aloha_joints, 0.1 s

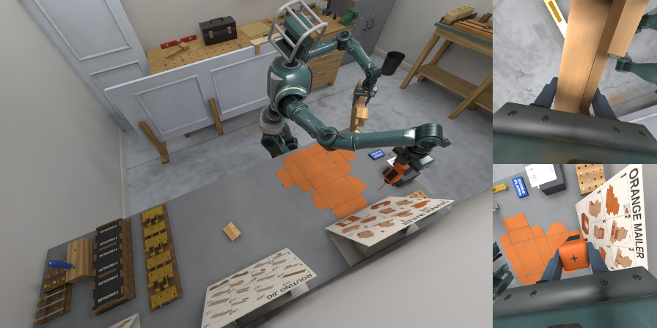R joints 101 62 -62 49 -104 112 136, 489 -574 353, 19 9 -98, 50 -87 1, 42. L joints 107 16 -112 84 -73 75 142, 499 47 177, 2 0 -100, -98 18 -2, 58. Torso joints 414. Base. Camera -5 -1073 1035, -16 55 -82, 98 15 -8
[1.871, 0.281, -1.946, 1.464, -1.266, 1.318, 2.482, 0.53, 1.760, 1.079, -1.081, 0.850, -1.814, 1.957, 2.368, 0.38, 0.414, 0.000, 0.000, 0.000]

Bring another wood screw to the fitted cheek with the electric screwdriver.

[1.873, 0.286, -1.942, 1.468, -1.261, 1.319, 2.480, 0.17, 1.761, 1.082, -1.080, 0.858, -1.812, 1.960, 2.372, 0.29, 0.415, 0.005, 0.001, 0.007]
